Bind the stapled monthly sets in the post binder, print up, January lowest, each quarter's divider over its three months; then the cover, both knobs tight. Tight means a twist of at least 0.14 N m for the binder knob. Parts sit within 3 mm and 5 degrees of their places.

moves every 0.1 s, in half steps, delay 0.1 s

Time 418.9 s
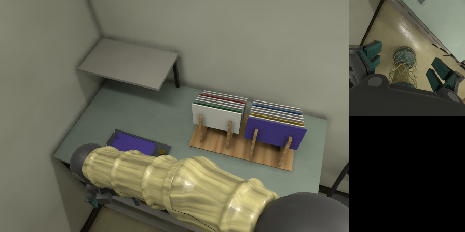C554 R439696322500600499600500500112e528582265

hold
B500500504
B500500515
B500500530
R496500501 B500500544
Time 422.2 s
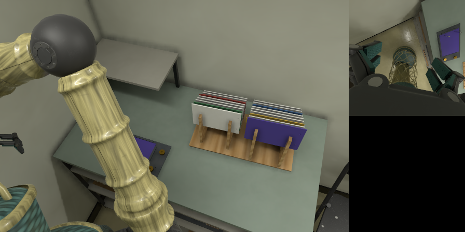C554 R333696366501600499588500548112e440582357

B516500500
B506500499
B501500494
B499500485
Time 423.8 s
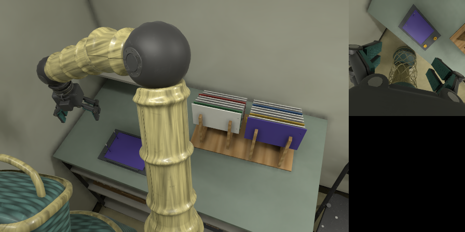C554 R409696401500600499600500491112e490582339

B500500427
B500500432
B500500437
B500500444
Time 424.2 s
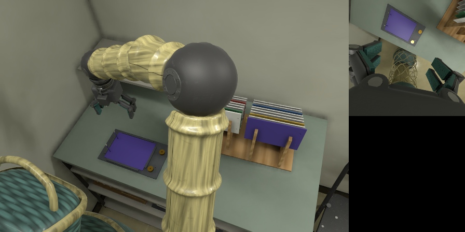C554 R438696401500600499596500471112e506582323

B500500453
R498500500 B500500462
B500500471
R496500501 B500500481
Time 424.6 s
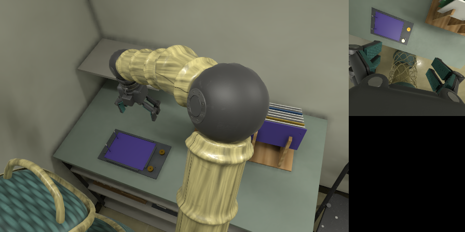C554 R453696399500600499592500462112e513582313

B500500491
R496500501
hold
hold
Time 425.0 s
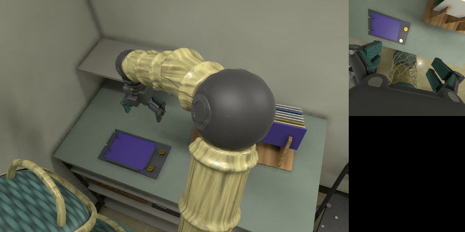C554 R454696399500600499592500460112e514582311

hold
hold
hold
R499500506500502500500
R500498512500506500500e508508509
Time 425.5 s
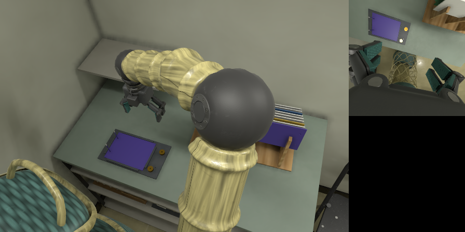C554 R454696400500600499592500460112e513582312

R503496518500508502500e517512515
R506496525500512502500e522516519
R508496531500516502500e523520524
R509496539500518502500e525524526
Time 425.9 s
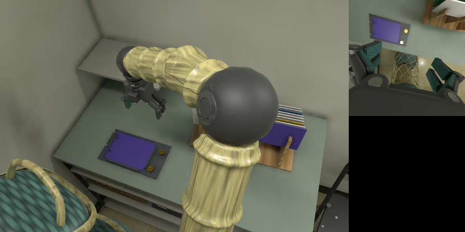C554 R455695405499600499587501451112e518585316

R512496545502520502500e530528529
R517494550503524504500e534532533
R522496555501528504500e539538536
R527498558501532504500e540544540
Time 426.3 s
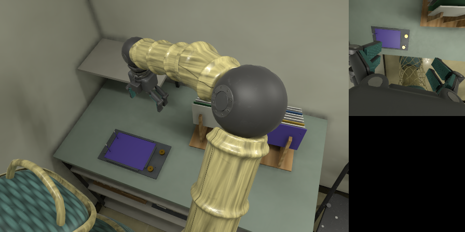C554 R459694416497600500577503436112e525593323

R532500563501536504500e541548539
R538502566501538504500e543552539
R547506569501540504500e546558541
R555510569500544502500e545560539
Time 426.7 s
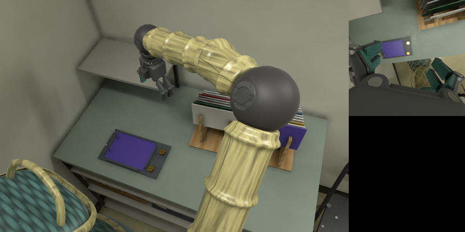C554 R468694430494600502555505417112e534604332

R563514570500546502500e545564537
R569520569498548502500e547568534
R575524566498550502500e546570532
R582532563498552502500e544572531
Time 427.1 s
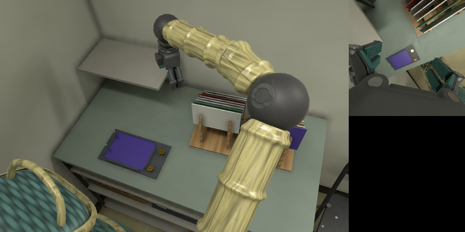C554 R481697444493600502526504404112e545619340

R587538558496552503500e543574527
R594542550496552501500e541574525
R595546546496552499500e538574522
R598552539494552499500e536574518
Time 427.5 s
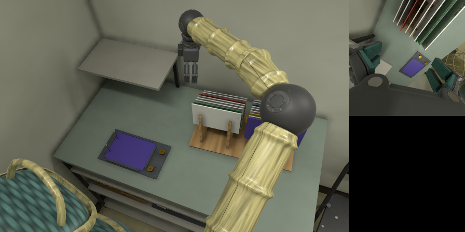C554 R501705456493600501486500401112e554636346

R597554532494552499500e533570516
R596556524493550497500e532568511
R592556516493546495500e528564509
R587556511493544495500e526560508
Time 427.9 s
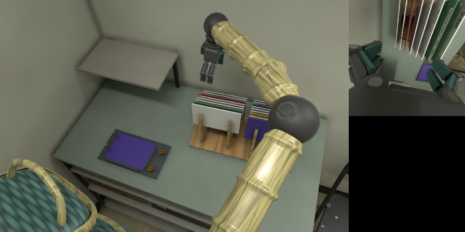C554 R523718463493600498449495414112e561652349

R581554508493542495500e523554504
R576552503493536497500e521550502
R567546498493532497500e516544501
R556540496493528495500e512538500
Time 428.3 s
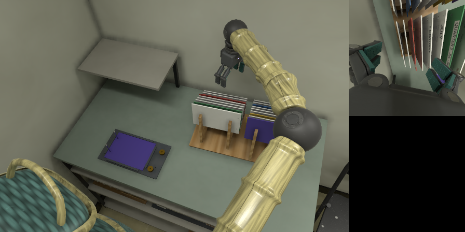C554 R541730464494600494426491434112e565663349

R546534496495524495500e511532502
R536528496497518496500e512524498
R526520495498512498500e508516499
R516510497498508498500e502510500
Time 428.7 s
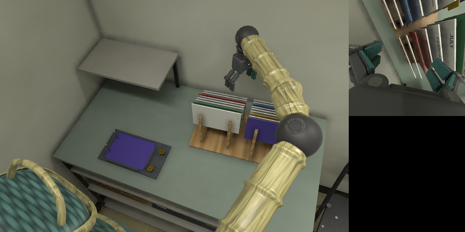C554 R550737463495599491415491448112e567669349

R506504499
hold
hold
hold
